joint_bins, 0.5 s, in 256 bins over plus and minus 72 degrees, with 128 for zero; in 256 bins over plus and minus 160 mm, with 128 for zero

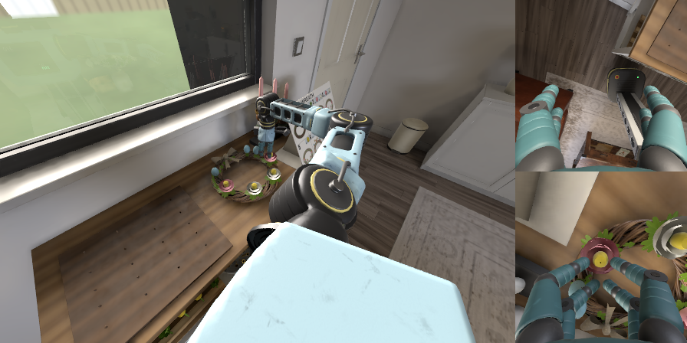R joints 112 107 -116 81 -95 84 52, 289 -656 85, 0 0 -100, -24 97 0, 27, tips 19 -23 130, 19 20 130, -19 10 131, -19 -10 131. L joints 115 81 -90 126 -71 108 -42, 346 305 283, 0 0 -100, 0 -100 0, 112, tips 19 66 131, 19 -66 131, -19 -66 131, -19 66 131. Torso joints 703. Base. Head -67 45. Camera 84 -76 586, 27 -65 -71, -92 -39 0

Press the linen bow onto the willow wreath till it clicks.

128 129 134 129 127 134 128 138 128 122 128 128 135 128 128 139 127 128 117 127 128 128 128 128 128 128 128 255 128 128 128 128 128 128 128 128 128 128 128 128 128 128 128 128 128 128
